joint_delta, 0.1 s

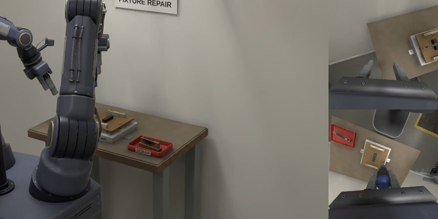R joints -46 43 -15 67 -7 83 11, 472 53 217, 0 0 -100, -42 91 0, 29. L joints 40 13 39 116 -30 34 -7, 461 245 119, 39 -16 -91, -37 -93 0, 58. Torso joints 489. Base. Camera -914 -1062 769, 80 48 -37, 52 -86 0

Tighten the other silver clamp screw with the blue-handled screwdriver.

R537494566500458505245471 B500500500
